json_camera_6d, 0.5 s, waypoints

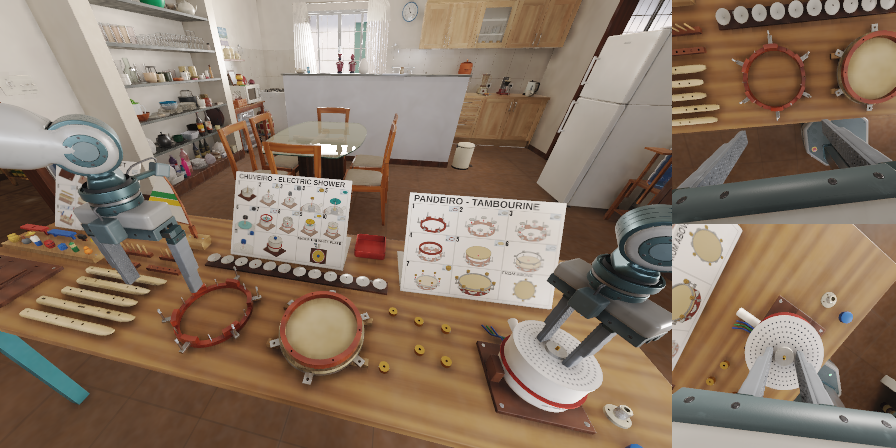R 420 233 456, 0 83 55, 27 53 -80, 39. L -337 109 469, 0 83 55, 99 8 -13, 128. Base. Camera 586, 0 -83 -55
{"right": {"position": [0.420, 0.233, 0.456], "rotation": [0.964, -0.148, 0.221, 0.265, 0.532, -0.804], "gripper": 0.039}, "left": {"position": [-0.337, 0.109, 0.469], "rotation": [0.149, -0.544, 0.826, 0.989, 0.081, -0.125], "gripper": 0.128}, "base": [0.000, 0.000, 0.000]}

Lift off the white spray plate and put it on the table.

{"right": {"position": [0.420, 0.233, 0.456], "rotation": [0.964, -0.148, 0.221, 0.266, 0.532, -0.804], "gripper": 0.000}, "left": {"position": [-0.338, 0.109, 0.469], "rotation": [0.149, -0.545, 0.825, 0.989, 0.081, -0.125], "gripper": 0.128}, "base": [0.000, 0.000, 0.000]}
